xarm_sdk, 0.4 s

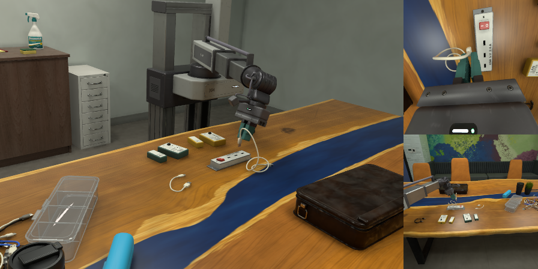R 638 -349 105, 0 -38 -92, -100 -6 2, 6. Base. Camera 1457 -1308 545, -69 64 -33, 67 74 6
arm.set_servo_cartesian([637.5, -349.2, 105.4, 178.6, -22.4, -85.9])
arm.set_gripper_position(57)
base.move(0.0, 0.0, 0.0)

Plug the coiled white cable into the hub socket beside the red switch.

arm.set_servo_cartesian([637.4, -353.6, 104.9, 179.8, -21.8, -89.2])
arm.set_gripper_position(2)
base.move(0.0, -0.1, 0.0)
